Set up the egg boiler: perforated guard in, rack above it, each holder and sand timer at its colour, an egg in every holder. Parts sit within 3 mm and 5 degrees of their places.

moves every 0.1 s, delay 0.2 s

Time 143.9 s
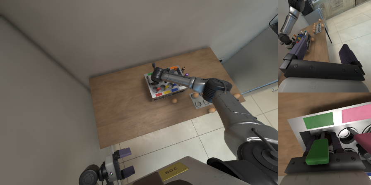C570 R530705346493597523595500530040e597627295 L496650217594518529515554417094e478640126

hold
hold
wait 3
R500488500
R500474501500500500512
R501460502
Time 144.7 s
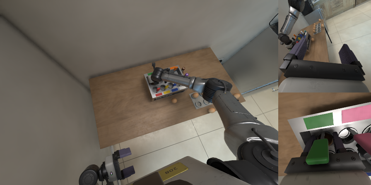C570 R530705346493597523595500530046e597626295 L496650217594518529515554417094e478640126

R502454500
R508454499
R517460498
R530468497500502500500
R541476496500505500500
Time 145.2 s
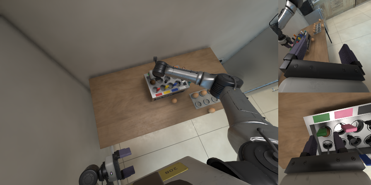C570 R533683346493597523596500530057e607617298 L496650217594518529515554417094e478640126

R551484495499509500500
R556490494499512500500
R558496494500514500500
R558499494500516500500
R558503494500517500500
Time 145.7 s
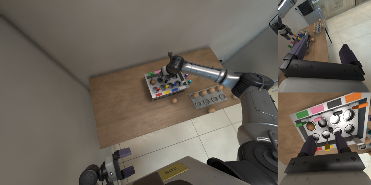C570 R556673344496597524599500516058e627607290 L496650217594518529515554417094e478640126

R558505494500517500500
R559507494500517500500
R559508494500517500500
R558508494500517500500
R557508494500517500500
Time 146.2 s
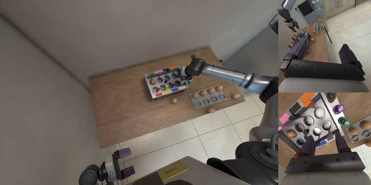C570 R587676341503597524599500486058e642596279 L496650217594518529515554417094e478640126

R558509495500517500500
R558510494500517500500
R557511494500517500500
R557512494500517500500
R557515494500516499500
